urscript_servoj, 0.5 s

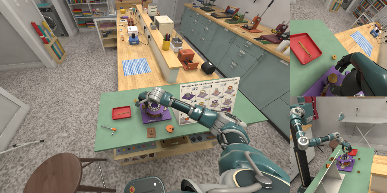R joints 42 40 -60 100 34 -58 35, 564 -84 116, 1 1 -100, 94 35 1, 40, tips 15 19 124, 24 74 125, 6 74 125, -10 40 66, -21 39 60. Torso joints 874. Base. Head -10 50. Camera 130 -17 731, 63 -11 -77, -18 -98 0
servoj([0.7333, 0.6944, -1.0553, 1.7400, 0.6004, -1.0194, 0.6141])
rq_move(150)
set_thumb([0.015, 0.019, 0.124])
set_index([0.024, 0.074, 0.125])
set_middle([0.006, 0.074, 0.125])
set_ring([-0.010, 0.040, 0.066])
set_little([-0.021, 0.039, 0.060])
set_torso([0.874])
set_base([0.000, 0.000, 0.0000])
set_head([-0.1760, 0.8731])

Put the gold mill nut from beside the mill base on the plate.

servoj([0.7874, 0.6425, -0.9852, 1.7647, 0.4514, -1.3329, 0.9774])
set_little([-0.022, 0.039, 0.059])
set_torso([0.872])
set_base([0.000, 0.000, -0.0002])
